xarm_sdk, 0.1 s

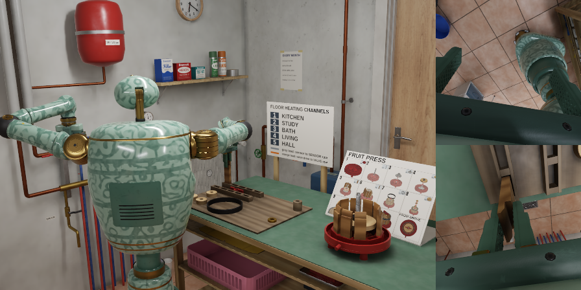R 599 -346 133, 0 0 -100, -66 75 0, 13. L 361 376 295, 0 0 -100, 0 -100 0, 110. Base. Camera -1550 -269 714, 98 -1 -21, -2 -100 -3
right.set_servo_cartesian([599.1, -346.4, 133.4, -179.8, -0.1, -138.9])
right.set_gripper_position(101)
left.set_servo_cartesian([361.1, 376.0, 295.2, 180.0, 0.1, 0.1])
left.set_gripper_position(850)
base.move(0.0, 0.0, 0.0)

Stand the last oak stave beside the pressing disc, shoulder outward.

right.set_servo_cartesian([598.5, -346.4, 155.9, -179.7, -0.2, -139.0])
right.set_gripper_position(0)
left.set_servo_cartesian([360.9, 375.8, 295.2, 180.0, 0.0, 0.1])
base.move(0.0, 0.1, 0.0)
